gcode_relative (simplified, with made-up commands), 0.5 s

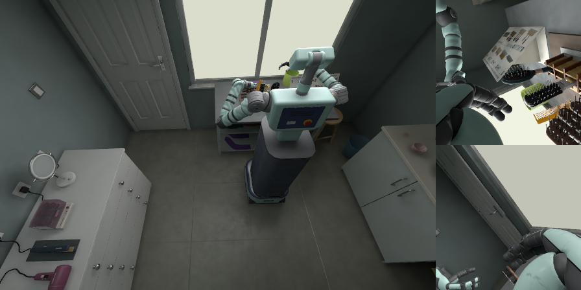R 484 -46 1154, -60 78 -17, 80 59 -11, 54, tips 13 6 105, 18 73 105, 3 73 106. L 432 213 1066, 86 -7 -50, 9 100 1, 66, tips 13 0 104, 18 -79 106, 3 -79 105. Base. Camera -789 454 1996, 57 2 -82, -2 -100 -4

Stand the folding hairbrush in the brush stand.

T1 G91 G1 X-16.0 Y-14.9 Z2.4 A0.0 B0.0 C0.0 S80.6
T1 M100 (thumb) -0.1 -17.1 -1.0
T1 M100 (index) 0.1 15.2 -0.3
T1 M100 (middle) -0.1 17.1 0.1
T2 G91 G1 X0.1 Y16.9 Z7.0 A0.0 B0.0 C0.0 S80.6
T2 M100 (thumb) 0.2 9.6 -1.0
T2 M100 (index) 0.0 -9.5 -0.9
T2 M100 (middle) 0.0 -10.8 0.0
